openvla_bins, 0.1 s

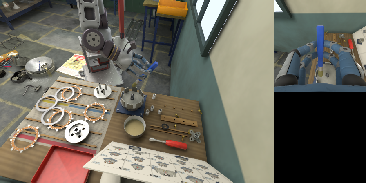R 43 -92 590, 83 36 43, -4 80 -60, 10, tips 18 -12 145, 18 14 145, -18 13 145, -18 -13 146. Camera 626, 5 -63 -77

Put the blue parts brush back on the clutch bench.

145 135 134 130 116 139 0 128 128 128 128 128 128 128 128 128 128 128 128
